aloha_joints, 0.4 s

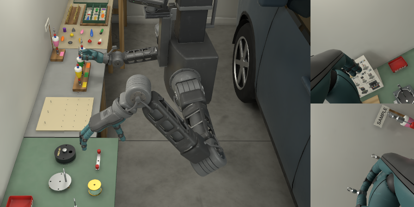R joints -31 37 16 102 25 22 114, 485 -469 211, 76 60 23, 62 -78 -2, 1, tips 18 34 106, 19 55 108, 7 45 63, -10 43 55. L joints -13 86 63 104 90 -104 10, 382 529 551, 0 0 -100, -100 0 0, 96, tips 15 12 123, 21 -106 124, 4 -106 125, -13 -107 122. Torso joints 452. Base. Camera 375 1339 1389, -14 -75 -65, -99 15 4
[-0.222, 1.495, 1.099, 1.811, 1.577, -1.807, 0.176, 1.00, 0.015, 0.012, 0.123, 0.021, -0.106, 0.124, 0.004, -0.106, 0.125, -0.013, -0.107, 0.122, -0.533, 0.646, 0.284, 1.787, 0.438, 0.378, 1.996, 0.01, 0.018, 0.034, 0.106, 0.019, 0.055, 0.108, 0.007, 0.045, 0.063, -0.010, 0.043, 0.055, 0.452, 0.000, 0.000, 0.000]

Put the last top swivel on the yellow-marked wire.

[-0.221, 1.494, 1.100, 1.811, 1.577, -1.807, 0.176, 1.00, 0.015, 0.012, 0.123, 0.021, -0.106, 0.124, 0.004, -0.106, 0.125, -0.013, -0.107, 0.122, -0.406, 0.594, 0.199, 1.731, 0.423, 0.384, 1.949, 0.00, 0.019, 0.040, 0.104, 0.020, 0.049, 0.104, 0.007, 0.044, 0.064, -0.010, 0.043, 0.055, 0.452, 0.000, 0.000, 0.000]
